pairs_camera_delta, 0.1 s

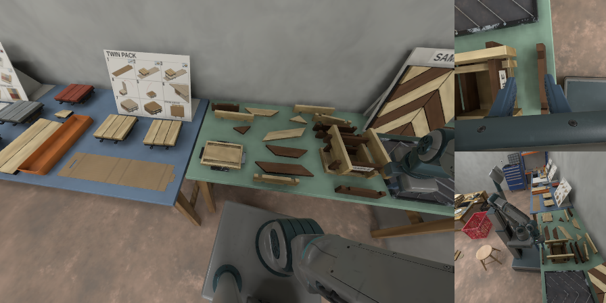R 507 84 466, 39 40 83, -15 92 -37, 36. Base. Camera 1386, 0 -56 -83

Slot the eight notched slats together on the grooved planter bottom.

position x=+0 y=+12 z=+17 | base forward=+0 left=+0 turn_left=+0.0
